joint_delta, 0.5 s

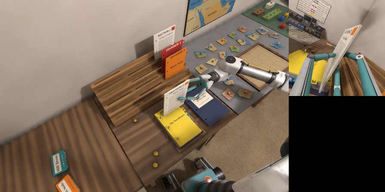R joints 35 51 -43 106 144 -57 7, 472 0 916, -9 100 -1, 100 9 -3, 0, tips 0 -9 197, 5 3 197, -2 3 198. Torso joints 302. Base. Camera 125 276 1607, 52 -15 -84, -41 -91 -9

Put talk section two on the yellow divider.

R536548442551505553720535t500523490i472484485m530481482
